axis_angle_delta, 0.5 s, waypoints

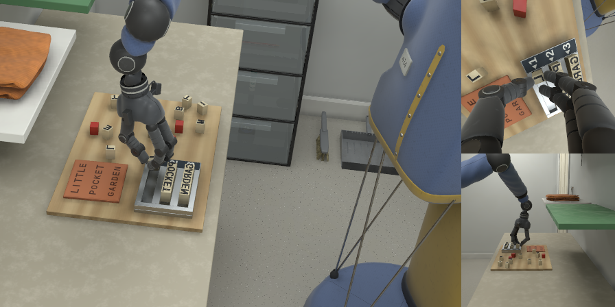R 752 -8 69, -19 6 -98, -73 66 18, 12, tips 0 -19 175, 15 19 178, -15 12 176. Base. Camera 955 1358 1148, -22 -76 -61, -97 21 9

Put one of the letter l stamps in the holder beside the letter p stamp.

position: -0.4 -0.1 -0.5; rotation: -0.27 -0.96 0.00 4.7; gripper: 0.0; thumb: 0.0 0.3 -0.1; index: 0.0 -0.8 -0.3; middle: 0.0 0.0 0.0
base: 0.0 0.0 0.0
